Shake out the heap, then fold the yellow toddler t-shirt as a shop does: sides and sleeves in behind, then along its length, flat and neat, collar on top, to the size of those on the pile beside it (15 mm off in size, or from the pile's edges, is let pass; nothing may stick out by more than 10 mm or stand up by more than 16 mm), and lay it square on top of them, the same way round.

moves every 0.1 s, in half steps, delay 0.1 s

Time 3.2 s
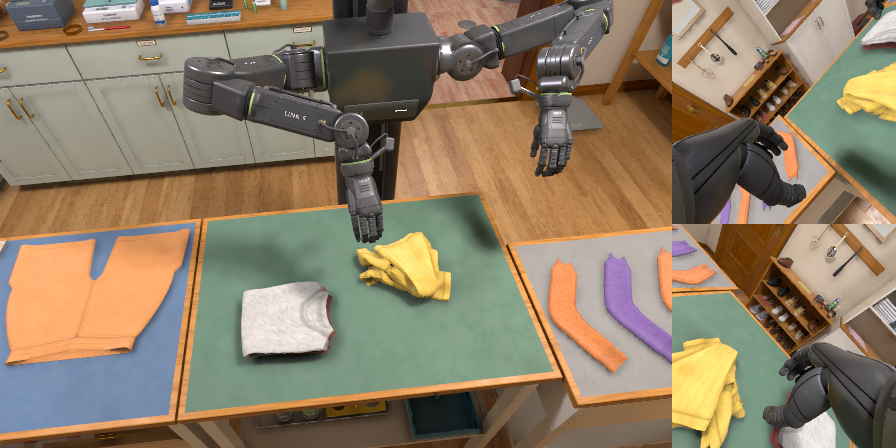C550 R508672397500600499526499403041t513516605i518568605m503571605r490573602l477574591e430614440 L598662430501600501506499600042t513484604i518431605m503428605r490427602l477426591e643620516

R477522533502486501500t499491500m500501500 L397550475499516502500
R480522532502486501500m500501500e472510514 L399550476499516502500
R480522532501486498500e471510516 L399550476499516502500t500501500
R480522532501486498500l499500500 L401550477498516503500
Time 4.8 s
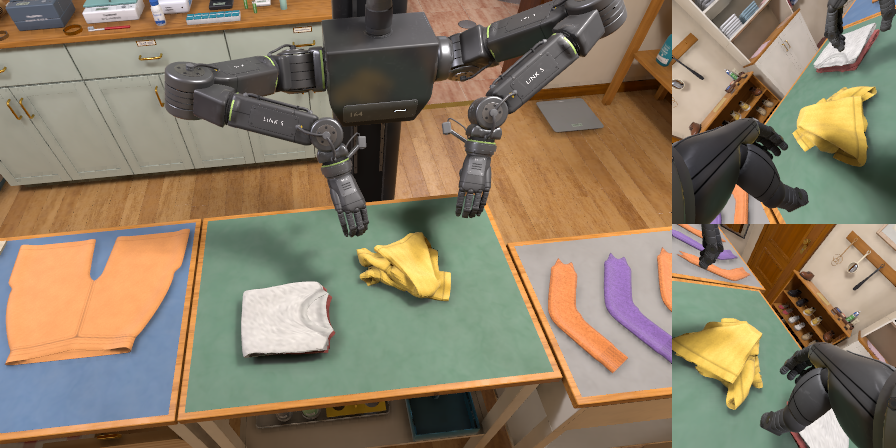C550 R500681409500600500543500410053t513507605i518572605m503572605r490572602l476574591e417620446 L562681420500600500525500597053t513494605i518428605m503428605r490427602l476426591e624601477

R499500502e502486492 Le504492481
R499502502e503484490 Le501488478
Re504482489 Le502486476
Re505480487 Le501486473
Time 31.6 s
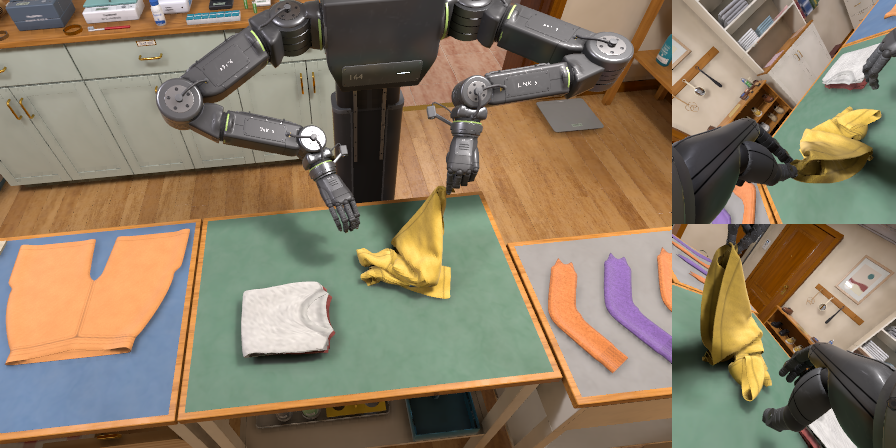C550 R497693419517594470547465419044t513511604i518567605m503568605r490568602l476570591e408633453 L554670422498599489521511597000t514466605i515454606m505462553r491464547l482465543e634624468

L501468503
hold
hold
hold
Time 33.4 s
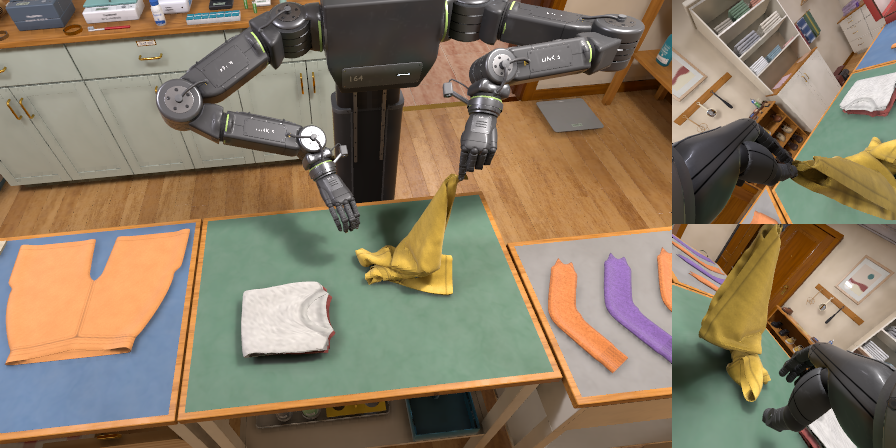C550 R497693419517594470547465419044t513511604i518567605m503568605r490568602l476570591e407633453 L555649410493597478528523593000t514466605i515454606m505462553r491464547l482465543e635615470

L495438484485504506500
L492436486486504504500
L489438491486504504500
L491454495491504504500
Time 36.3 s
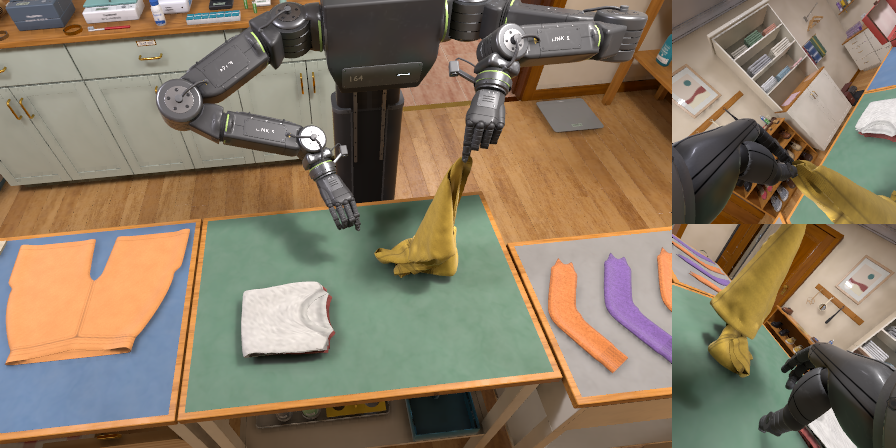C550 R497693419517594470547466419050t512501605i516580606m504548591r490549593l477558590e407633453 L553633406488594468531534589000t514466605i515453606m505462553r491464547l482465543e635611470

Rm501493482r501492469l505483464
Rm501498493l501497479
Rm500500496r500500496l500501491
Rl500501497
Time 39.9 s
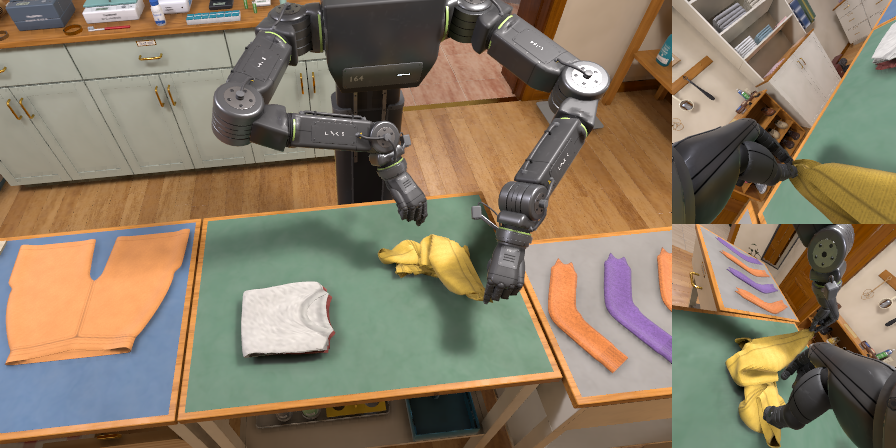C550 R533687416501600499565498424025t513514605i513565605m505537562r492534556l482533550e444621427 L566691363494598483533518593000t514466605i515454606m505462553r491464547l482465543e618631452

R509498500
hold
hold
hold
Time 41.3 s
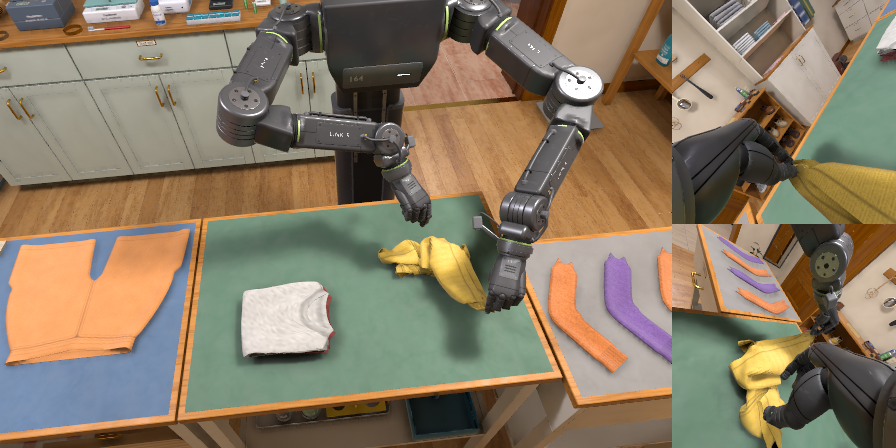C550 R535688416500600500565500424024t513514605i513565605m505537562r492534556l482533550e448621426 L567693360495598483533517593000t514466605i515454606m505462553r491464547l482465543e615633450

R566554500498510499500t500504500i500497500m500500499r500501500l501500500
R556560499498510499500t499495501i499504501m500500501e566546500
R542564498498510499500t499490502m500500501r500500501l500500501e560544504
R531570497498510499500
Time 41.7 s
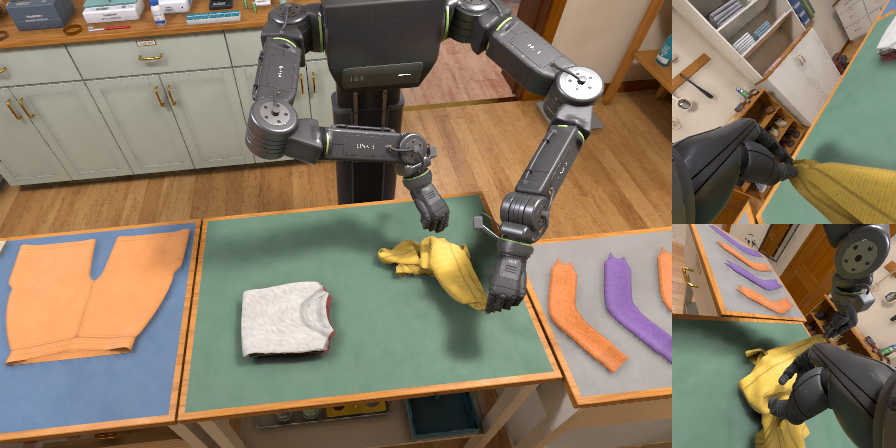C550 R547697415499600500560501420013t513522604i513558605m505537562r492534555l482533550e461629425 L567693360495598483533517593000t514466605i515454606m505462553r491464547l482465543e615633450

R524570495498510499500
R514552496
hold
hold
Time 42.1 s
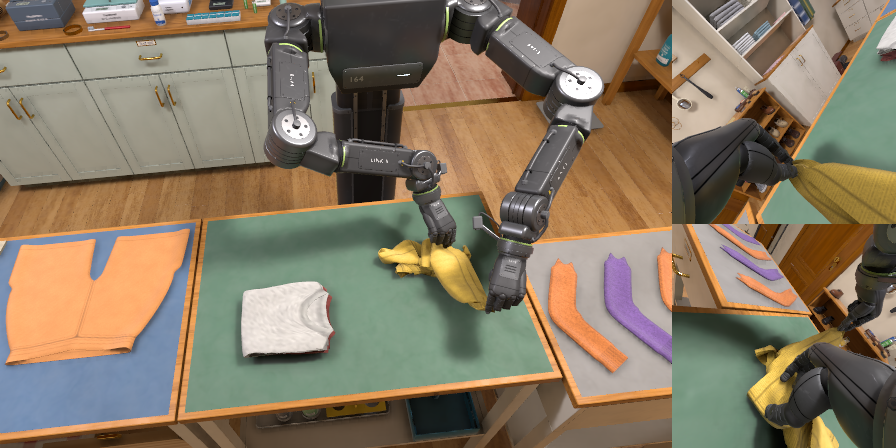C550 R552709414499600500555501417021t512516605i513562605m505537562r492534556l482533550e468637426 L567693360495598483533517593000t514466605i515454606m505462553r491464547l482465543e615633450

hold
hold
R496504507500502500500
R496510511500504500500
R497514514500506500500
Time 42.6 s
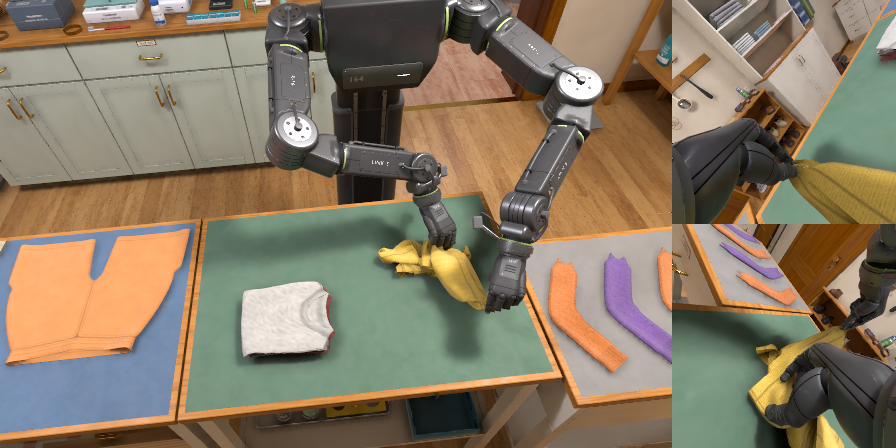C550 R552710415500600500555500416021t512516605i513562605m505537562r492534556l482533550e469638427 L567693360495598483533517593000t514466605i515454606m505462553r491464547l482465543e615633450

R498516512
R497518510
R496518507
R495512504i500501501
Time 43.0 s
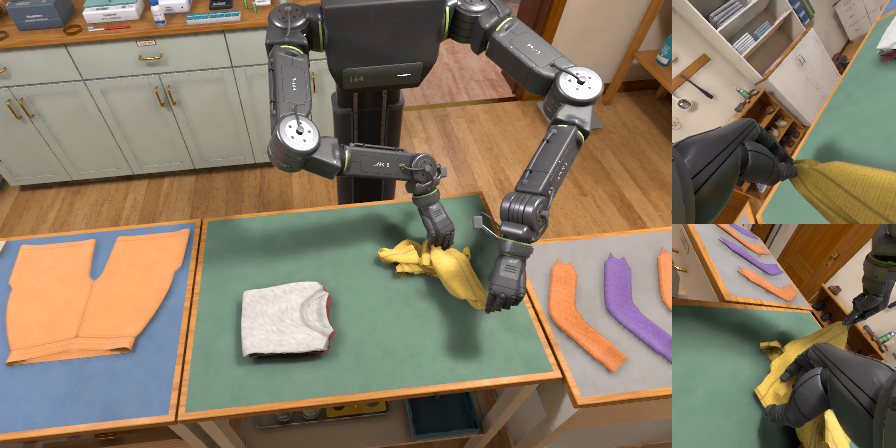C550 R552713416500600500553500415021t512516605i513562605m505537562r492534556l482533550e469641427 L567693360495598483533517593000t514466605i515454606m505462553r491464547l482465543e615633450

hold
hold
Ri500499500
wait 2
R497506501i500498500
hold
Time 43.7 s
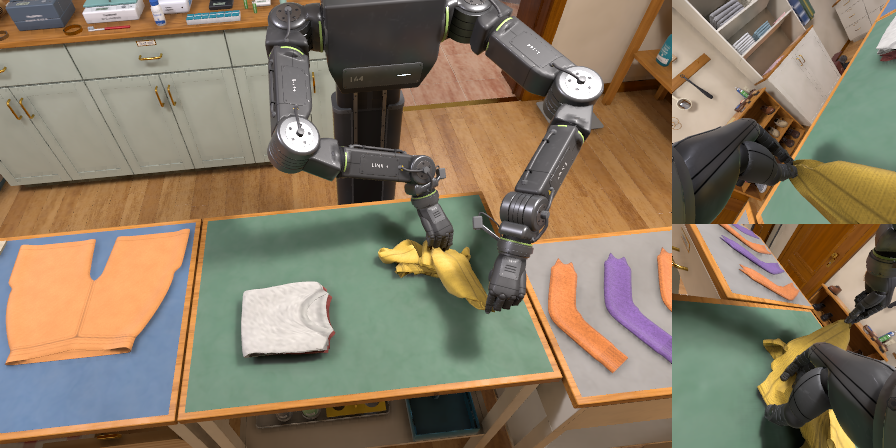C550 R552714417500600500553500415022t512516605i513563606m505537562r492534556l482533550e469642428 L567693360495598483533517593000t514466605i515454606m505462553r491464547l482465543e615633450

R496508503i500498499
hold
R496504503
hold
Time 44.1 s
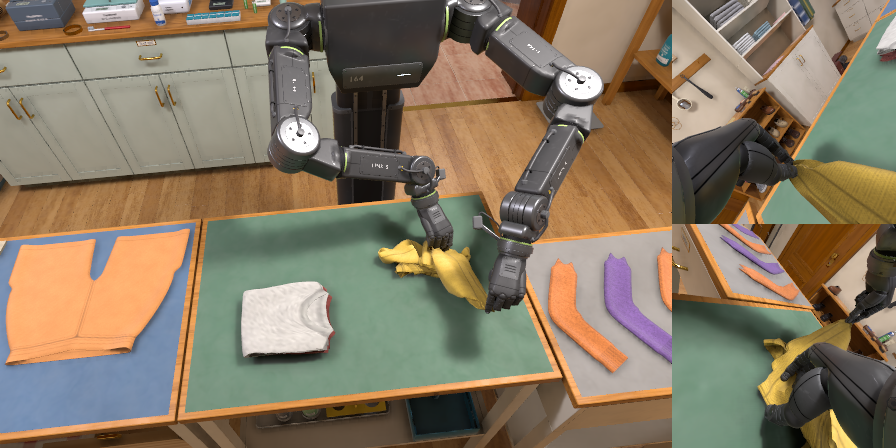C550 R552714417500600499553499415021t512516605i512563605m505537562r492534556l482533550e469642428 L567693360495598483533518593000t514466605i515454606m505462553r491464547l482465543e615633450

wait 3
Rt500506500i500496501
hold
Rt500506499i500495500
Rt500506500i500493500
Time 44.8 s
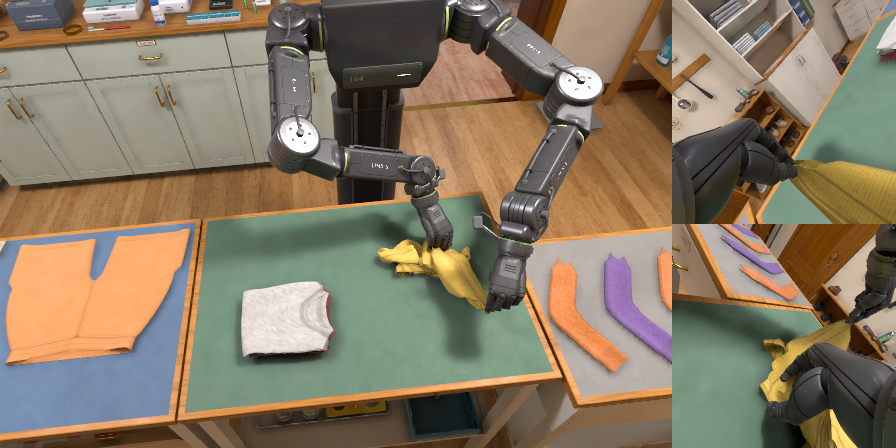C550 R552714417500600499553499415016t512521605i512562606m505537562r492534556l482533550e469642428 L567693360495598483533518593000t514466605i515454606m505462553r491464547l482465543e615633450

hold
Ri500493500
Rt500505500i501491499
R496502503t500505500i500495499
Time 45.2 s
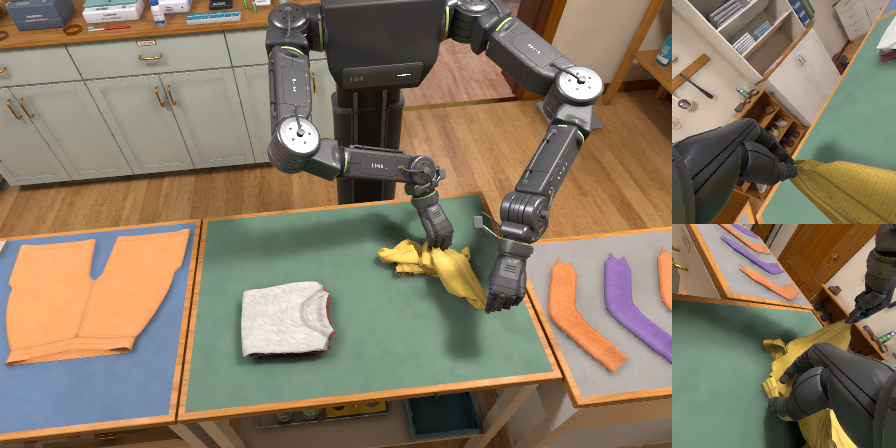C550 R552714417500600499553499415010t512526605i512559606m505537562r492534556l482533550e469642428 L567693360495598483533517593000t514466605i515454606m505462553r491464547l482465543e615633450

Rt500505500
R496502503t500505499i500498499
Rt500506500
R496504503
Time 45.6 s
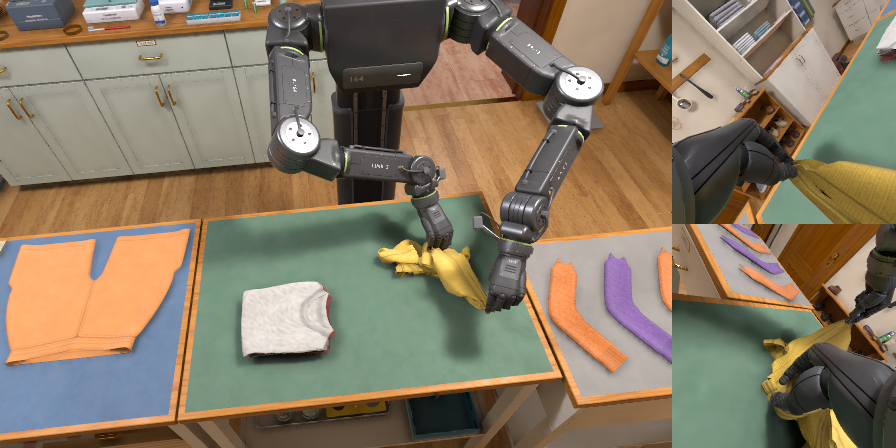C550 R552714417500600499553500415003t512532605i512557606m505537562r492534556l482533550e469642428 L567693360495598483533517593000t514466605i515454606m505462553r491464547l482465543e615633450

Rt500505500i500499500
Rt500506500
Rt500505499i501497499
R497502501t501507497i502492498m500500499r500500499l500500499
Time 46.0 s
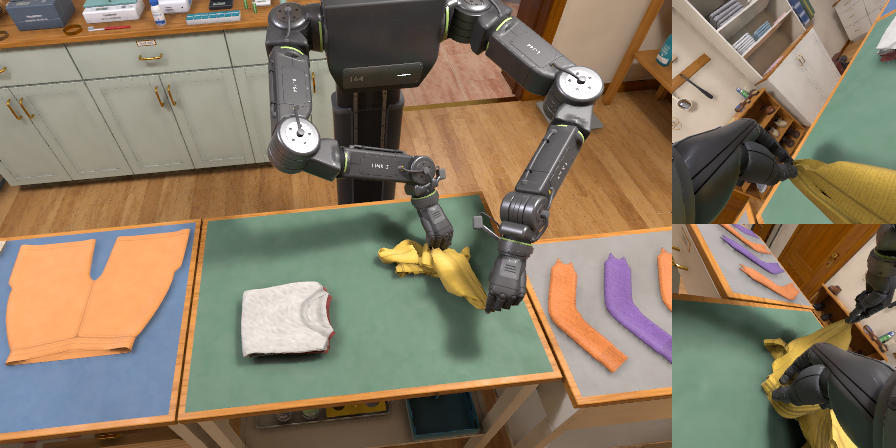C550 R552714417500600499553500415000t513537605i512558606m505537562r492534556l482533550e469642428 L567693360495598483533518593000t514466605i515454606m505462553r491464547l482465543e615633450

Rt501512496i502486497m500500497r500500497l501500498
R497502501
Rm500500497r500500497l501500498
R496504503i501489497m500500497l501500498
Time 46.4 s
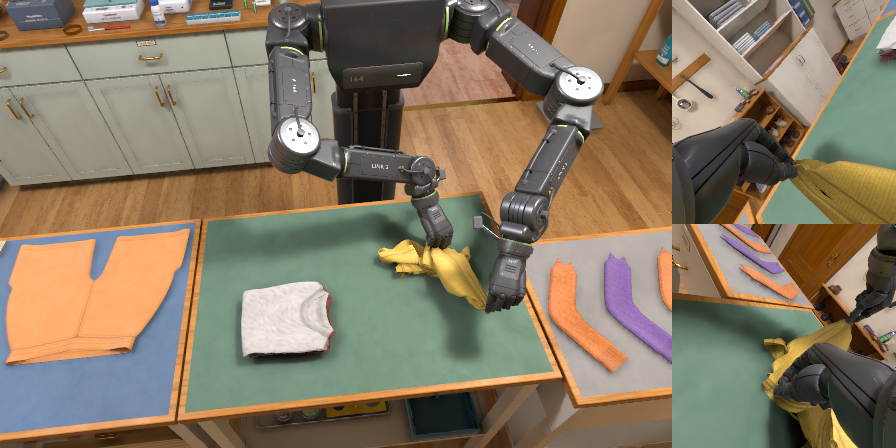C550 R552714417500600500553500415000t513541604i513554605m505537559r492534553l483533548e469642428 L567693360495598483533517593000t514466605i515454606m505462553r491464547l482465543e615633450

Rt501510496r500500498
R497502501i502488497m500500497r500500498l500500498
Rt501510496r500500498l500500498
Rm500500497r500500498l500500498
R496504503r500501498
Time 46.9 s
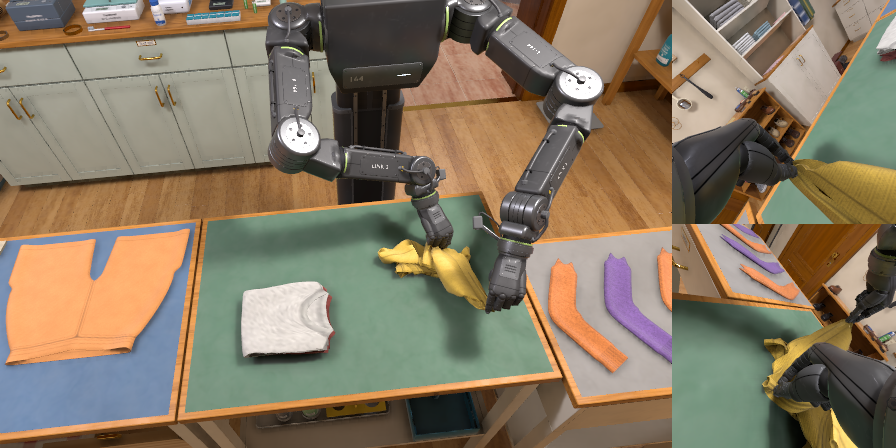C550 R552714417500600500553500415000t513540604i513554605m505537556r492533550l483533545e469642428 L567693360495598483533517593000t514466605i515454606m505462553r491464547l482465543e615633450

Rm500500498l500501499
Rm500500498l500501499
Rr499501499
Rl500501499
hold
Rr500501499
R496494503500502500500
R496480503
R497468505500504500500
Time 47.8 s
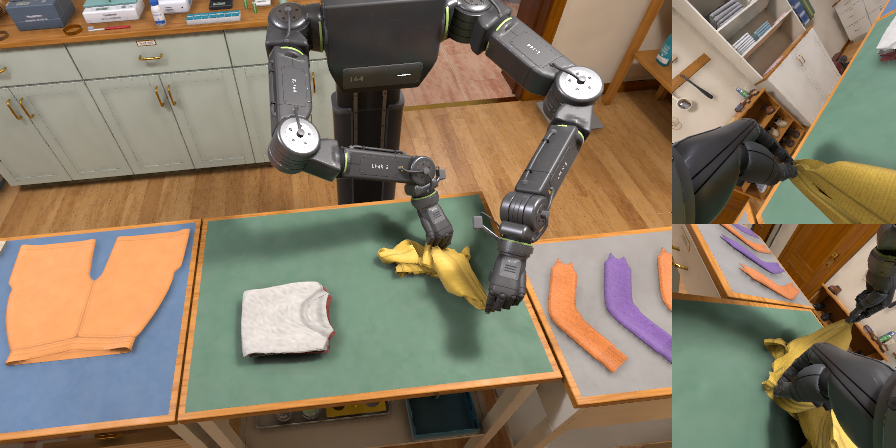C550 R552714417500600499553500415000t513541604i513554605m505538553r492536547l482535543e469642428 L567693360495598483533517593000t514466605i515454606m505462553r491464547l482465543e615633450

R497462505
R499460506500504500500
R498460503
R498460503502504501500e499474493
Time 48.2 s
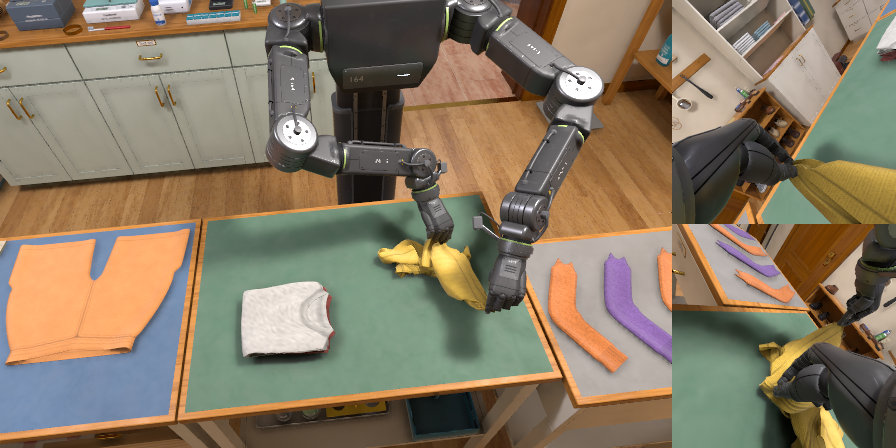C550 R551709417500600499551499414000t513540604i513553606m505538553r492536547l482535543e468640427 L567693360495598483533517593000t514466605i515454606m505462553r491464547l482465543e615633450

R497460505e499472493
R499468506
hold
hold
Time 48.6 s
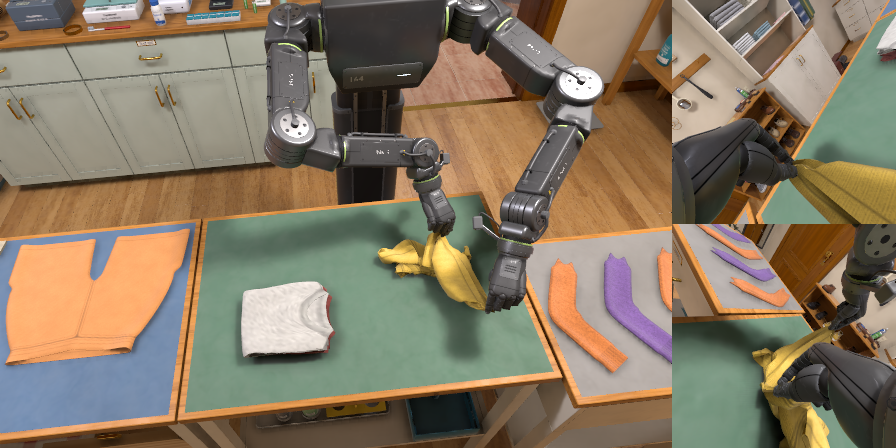C550 R551702418500600500549500413000t513540604i513553606m505538553r492536547l482535543e468636426 L567693360495598483533517593000t514466605i515454606m505462553r491464547l482465543e615633450

hold
hold
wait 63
R488470498495502497500 L498478503499500502500
R477442496491504495500 L499458506e510478503
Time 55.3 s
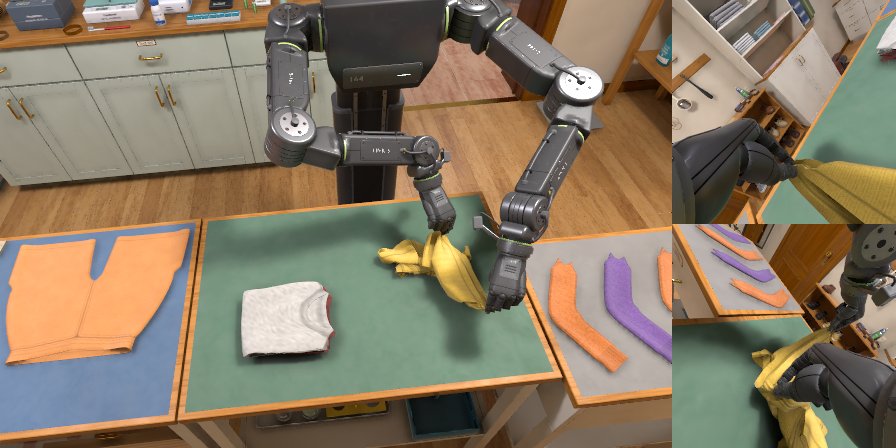C550 R551701418500600500549500413000t513540604i513553605m505538553r492536547l482535543e468635426 L567693360495598483533517593000t514466605i515454606m505462553r491464547l482465543e615633450

R471422495488504493500e464450491 L500440509497500501500e516468504
R468418496490504494500e469426490 L498436512497500501500
R469416494488502493500t500509497i501491497e475404491 L499432513
R466416495488502493500e479390497 L499430513496500503500
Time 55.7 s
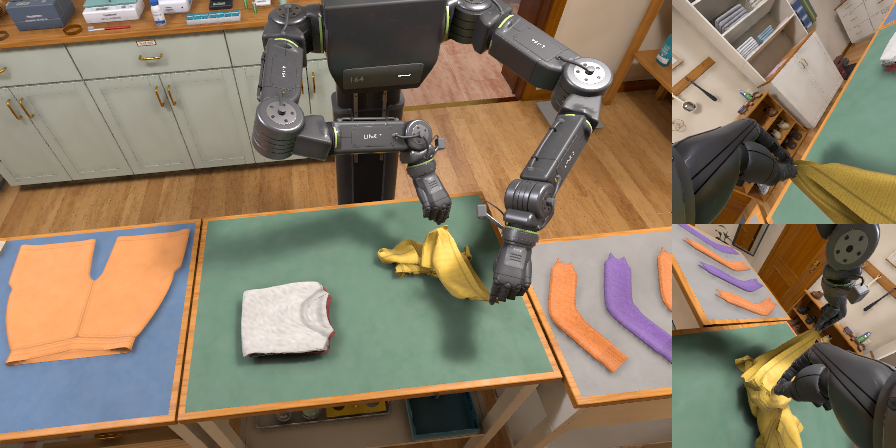C550 R547689416503600494547493412000t513542604i514551605m505538553r492536547l482535543e463628424 L567684361494598482533519593000t514466605i515454606m505462553r491464547l482465543e618629451

R471432498491502495500e481408501 L499442513
R483458497t500507496e487442502 L498464508
hold
Rt501506496
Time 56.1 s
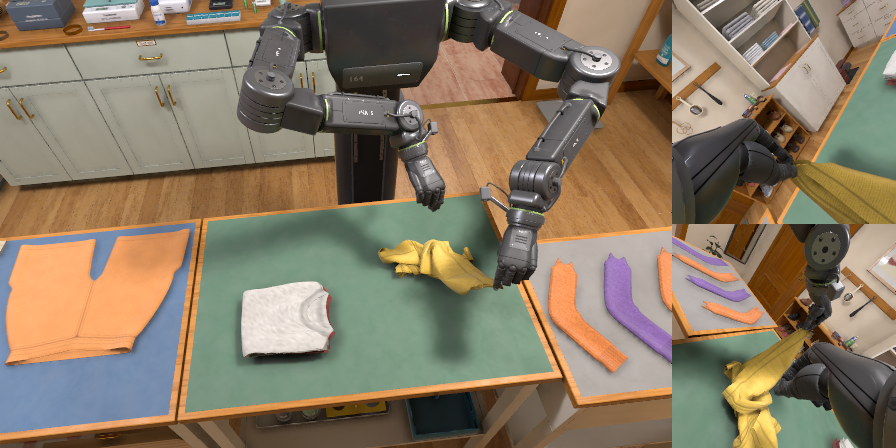C550 R543678416506599489546487412000t513542604i513550605m505538553r492536547l482535543e460612424 L567675363493598481533521592000t514466605i515454606m505462553r491464547l482465543e621624453

Rt500501499i500497499m500500499r500501499
R498498503t500500499m500500501r500500501l500500501
Rt500495501i500500501m500499510r500498509l500498507
Rt500496501i500498501
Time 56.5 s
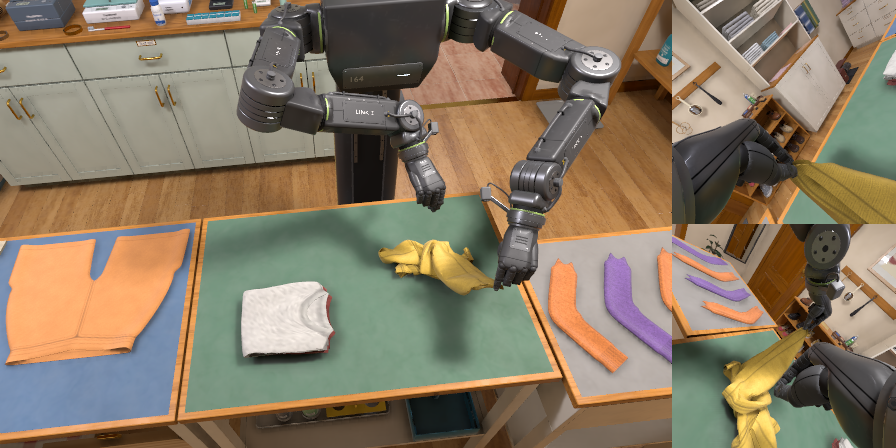C550 R543678415506599489546487412000t513540603i513550605m505537553r492536548l482535544e460611424 L567675362493598481533520592000t514466605i515454606m505462553r491464547l482465543e621624453

Ri500497501r500499506
Ri501495500
R499510506495502497500t500491500i500502499
R499532518485504494500t500486500i499509499e520524497
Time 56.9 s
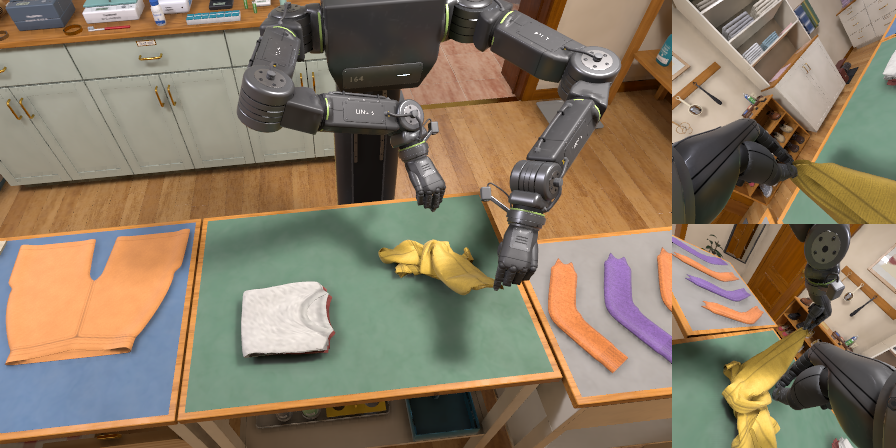C550 R543678415506599489546487412000t513536604i514547606m505536562r492534555l482533550e460611424 L567675362493598481533520592000t514466605i515454606m505462553r491464547l482465543e621624453

R502552529476506489500t500482500i499515500e534542496
R507564533471506486500t500485500i499514500e549550498 Le498500499
R510570531469508485500e601502504
R512574527469508485500e685432530
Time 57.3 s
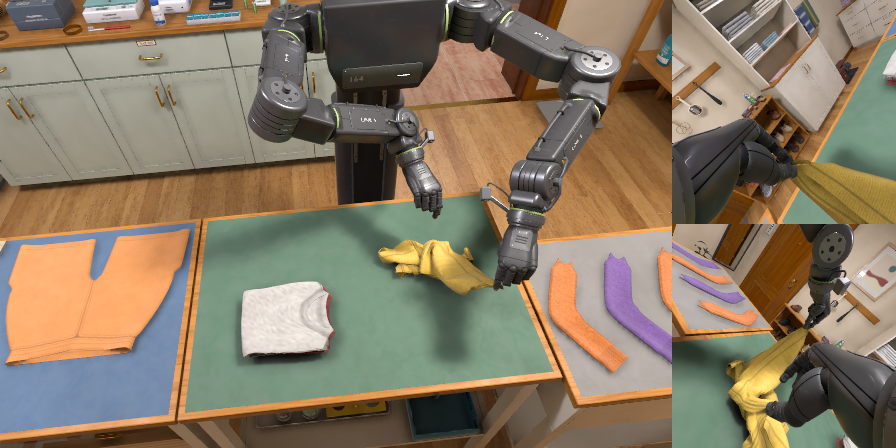C550 R544687419512596475542473413020t513517605i513562605m505537563r492534556l482533550e465617424 L567675362493598481533520592000t514466605i515454606m505462553r491464547l482465543e621624453

R510570515468508487500e745400570
R506550501477506492500e699428574
R501522494486506497500e610468552
hold
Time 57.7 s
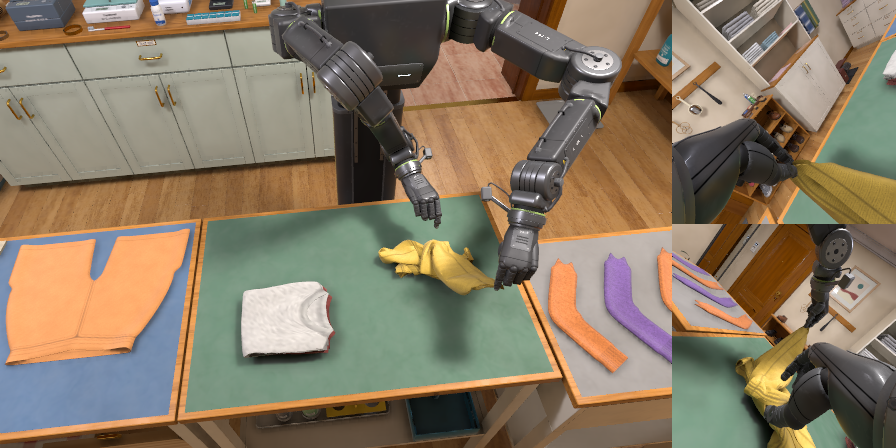C550 R547698421518590460536456418023t513514604i512564605m505537563r492534556l482533550e498606432 L568675363493598481533521592000t514466605i515454606m505462553r491464547l482465543e621624453

hold
hold
hold
hold
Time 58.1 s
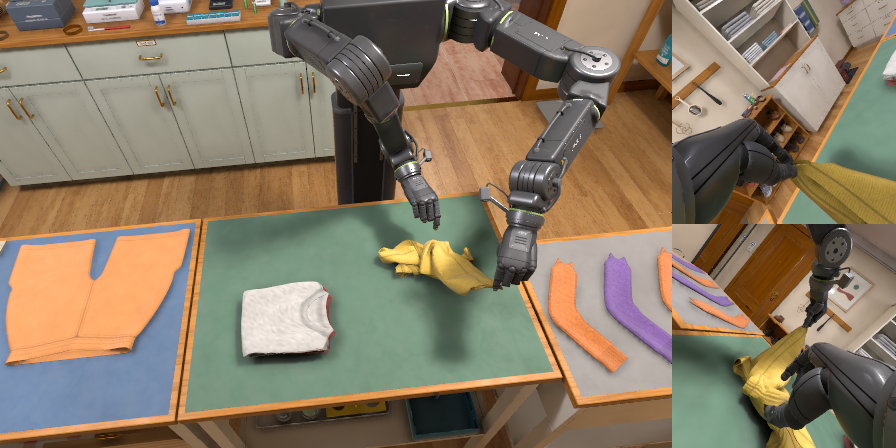C550 R546699420517589459535455418023t513514604i512564605m505537563r492534556l482533550e503605435 L567675362493598481533520592000t514466605i515454606m505462553r491464547l482465543e621624453

hold
hold
hold
hold
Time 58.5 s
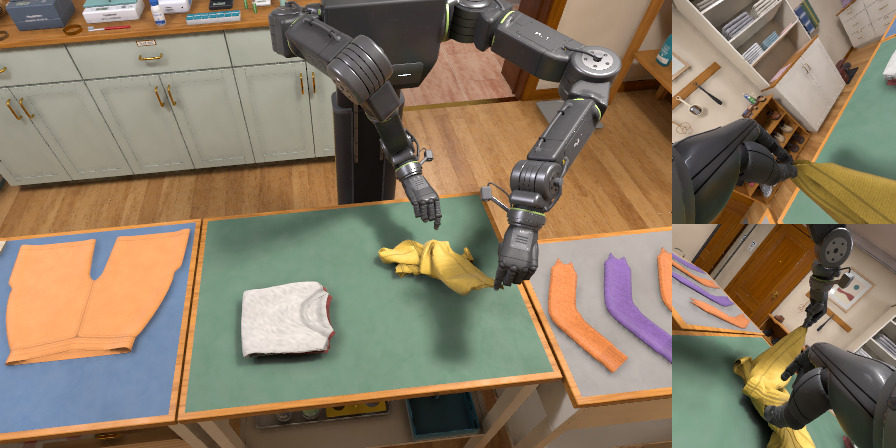C550 R546699421517589459535455418023t513514604i512564605m505537563r492534556l482533550e503605435 L567675362493598481533520592000t514466605i515454606m505462553r491464547l482465543e621624453

hold
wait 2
R500500504501498498500
R507506516505496498500e492510493
R524514539511490497500e483528486
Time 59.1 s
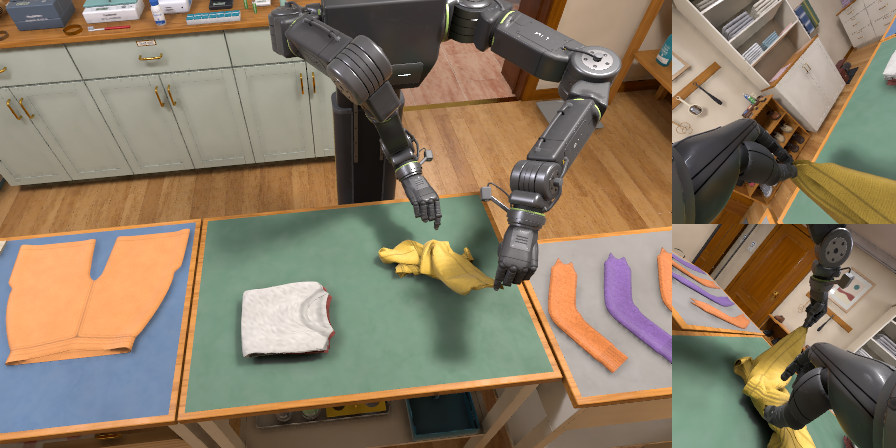C550 R546699421518589459535455418023t513514604i512564605m505537563r492534556l482533550e503605435 L567675362493598481533520592000t514466605i515454606m505462553r491464547l482465543e621624453

R544522566519482495500e469556478
R565522589524474490500e450582470 Le498502499
R576512597525468484500e431610468
R582494591520468477500e416634474
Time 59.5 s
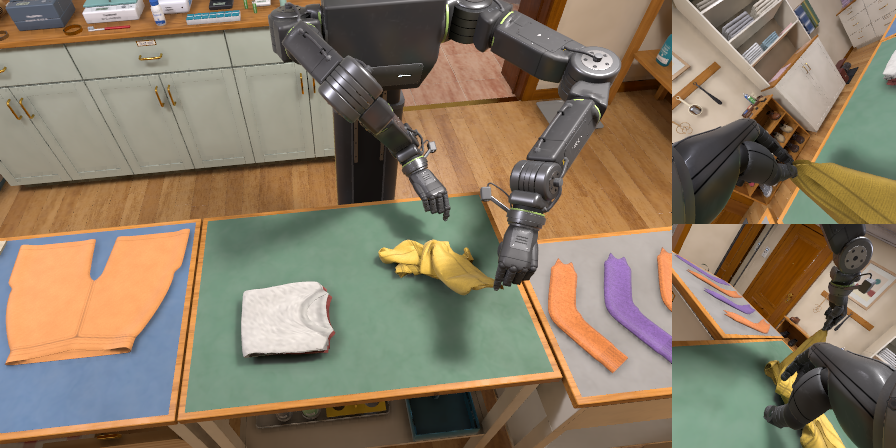C550 R555702433524593472543464417023t513514604i512564605m505537563r492534556l482533550e499613431 L567675362493598481533520592000t514466605i515454606m505462553r491464547l482465543e621624453

R573478570513472473500e401654488
R556468536503480470500e390666508
R528466495491492475500e381668530
R494478458483504481500e377664553
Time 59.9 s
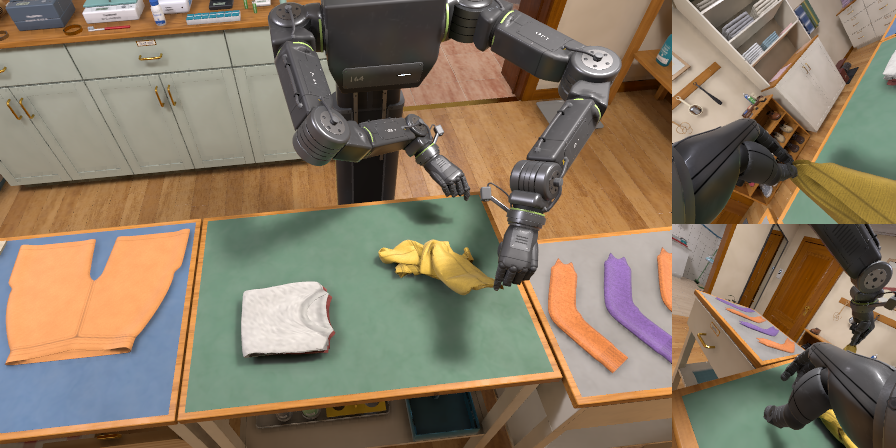C550 R568699444541590483550463422023t513514604i512564605m505537563r492534556l482533550e484637429 L567675362493598481533520592000t514466605i515454606m505462553r491464547l482465543e621624453

R457496433474514493500e378650572
R428514419470520504500e384628584
R409528422469522515500e396604588
R404534433471520518500e411578581
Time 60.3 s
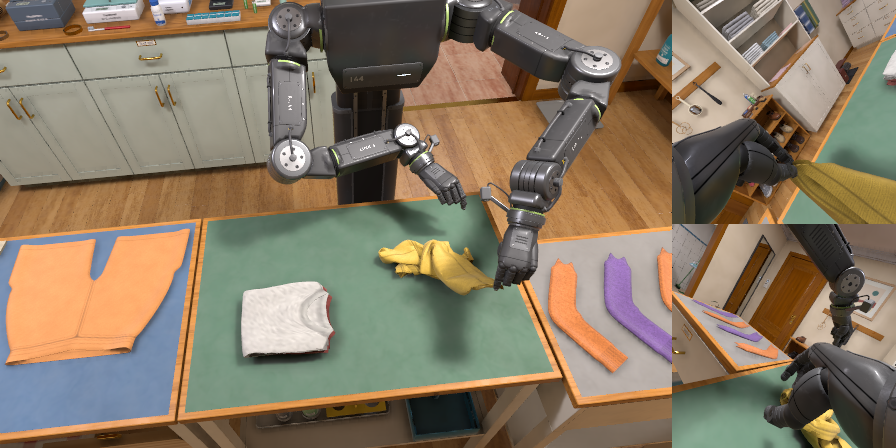C550 R561698432541585468543451424023t513514604i512564605m505537563r492534556l482533550e463663439 L567675362493598481533520592000t514466605i515454606m505462553r491464547l482465543e621624453

R414534450476518519500e433556568
R436526467482512515500e455534548
R464514482e477518529
R485506494495504504500e491506511
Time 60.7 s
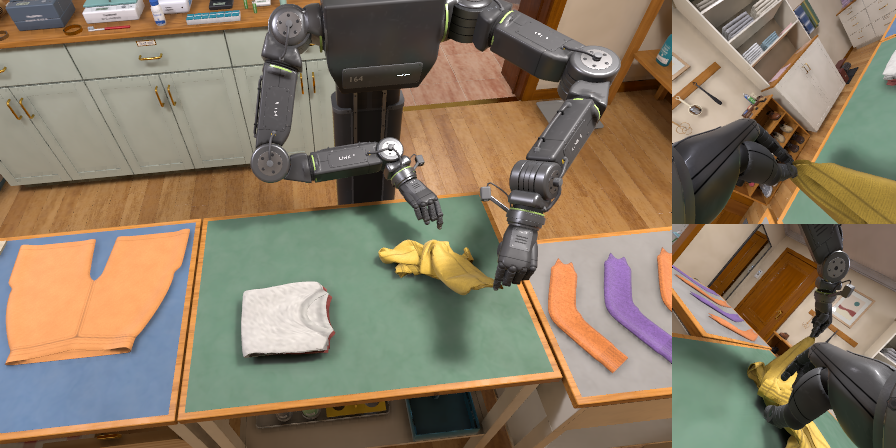C550 R547703423528584454542446427023t513514604i512564605m505537563r492534556l482533550e450674451 L567675362493598481533520592000t514466605i515454606m505462553r491464547l482465543e621624453

hold
hold
hold
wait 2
R498498503
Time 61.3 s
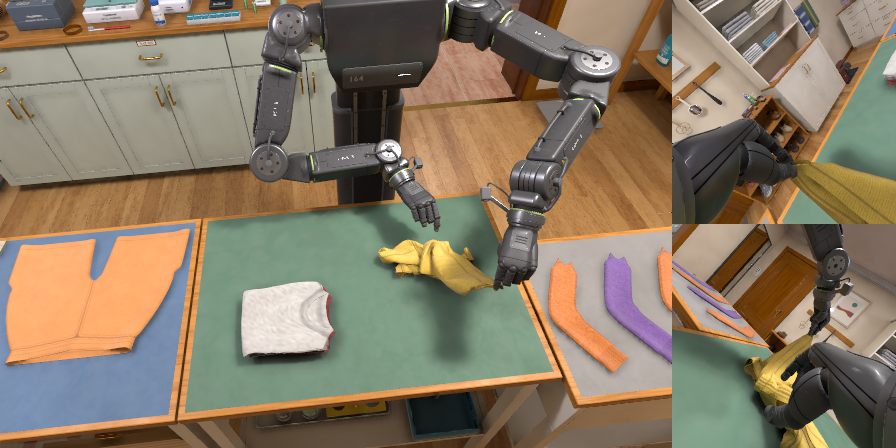C550 R546704422527584452541445427023t513514604i512564605m505537563r492534556l482533550e449675452 L567675362493598481533520592000t514466605i515454606m505462553r491464547l482465543e621624453

hold
hold
R499498502
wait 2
R502512497t500499500i500501500
R506524490498500499500
R509532484i500501500
